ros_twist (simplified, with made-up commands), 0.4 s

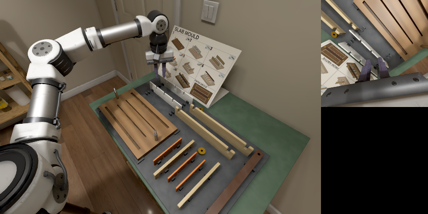R 766 216 178, 0 -1 -100, -86 51 0, 21. Base. Camera 412 -240 596, 40 53 -74, 77 -64 -4

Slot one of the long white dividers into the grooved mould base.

twist: {linear: {x: 0.126, y: -0.014, z: -0.054}, angular: {x: 0.00, y: 0.02, z: 0.71}}
gripper: {position: 0.021}
cmd_vel: {linear: {x: 0.000, y: 0.000}, angular: {z: 0.000}}
